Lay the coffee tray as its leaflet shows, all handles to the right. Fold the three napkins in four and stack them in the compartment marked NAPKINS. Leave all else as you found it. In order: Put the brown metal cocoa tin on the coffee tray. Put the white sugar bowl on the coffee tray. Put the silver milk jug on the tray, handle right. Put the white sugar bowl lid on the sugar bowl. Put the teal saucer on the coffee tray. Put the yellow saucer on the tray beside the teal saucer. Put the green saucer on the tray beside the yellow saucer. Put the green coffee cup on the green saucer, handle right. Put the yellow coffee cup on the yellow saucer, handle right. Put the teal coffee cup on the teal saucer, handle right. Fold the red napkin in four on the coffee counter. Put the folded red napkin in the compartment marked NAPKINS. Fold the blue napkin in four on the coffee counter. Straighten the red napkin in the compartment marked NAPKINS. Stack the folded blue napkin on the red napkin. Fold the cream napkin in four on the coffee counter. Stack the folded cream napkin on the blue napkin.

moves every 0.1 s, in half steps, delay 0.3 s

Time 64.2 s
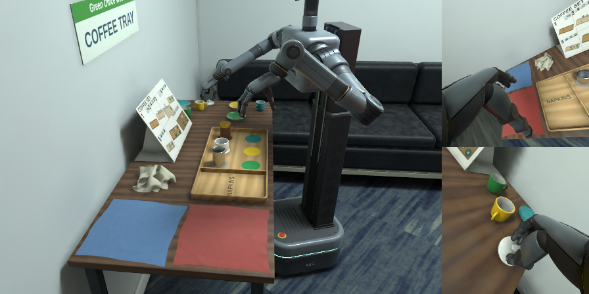C529 R483709781500600500402500478030t517523623i526570624m506570624r487540567e586620785 L532622535500600499598501519096t517513622i529394623m506393625r482393621e629627541

R500504500
R500506502
R500500500
Rm500501501
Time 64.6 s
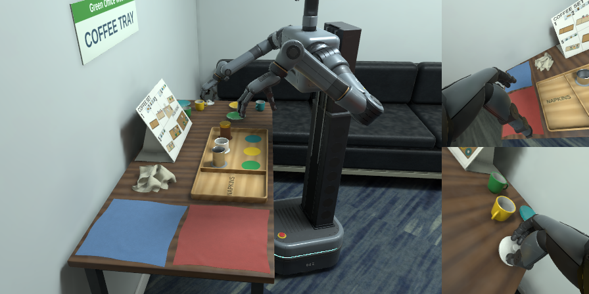C529 R483710781500600500402500478030t517523623i526570624m506570624r487540567e586621785 L532622535500600499598501519096t517513622i529394623m506393625r482393621e629627541

hold
hold
hold
hold
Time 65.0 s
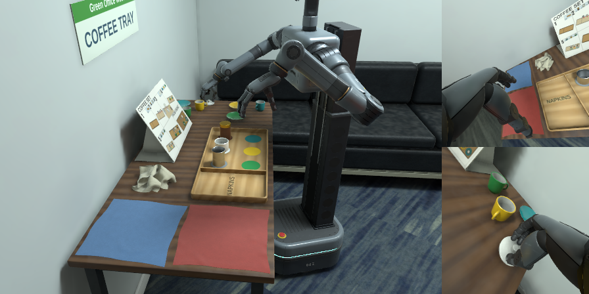C529 R483710780500600500402500478030t517523623i526570624m506570624r487540567e585621785 L532622535500600499598501519096t517513622i529394623m506393625r482393621e629627541

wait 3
Rm500501501
hold
R502500502t500504500i500497500m500497500
Rt500505500i500496500m500495500
Rm500494499
R500500500t500504500i500496500m500495500
Rt500503500i500496500m500495500
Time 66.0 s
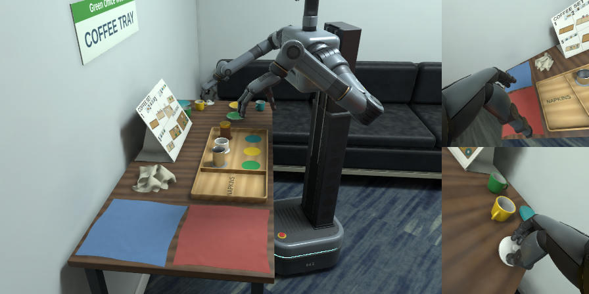C529 R483709781500600500402500478029t517524623i526569624m506570625r487540567e586620785 L532622535500600499598501519096t517513622i529394623m506393625r482393621e629627541

Rt500504500m500495500
Rt500504500i500496500m500495500
Rt500504500i500496500m500495500
Rt500499500i500496500m500500499
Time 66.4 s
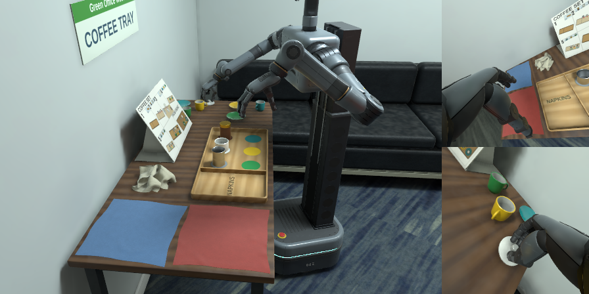C529 R483709781500600500402500478018t517529623i525564624m506563625r487540567e586620785 L532622535500600499598501519096t517513622i529394623m506393625r482393621e629627541

Ri500496501m500501500
Ri500496501
Ri500495500
Rt500502500i500497499m500499500
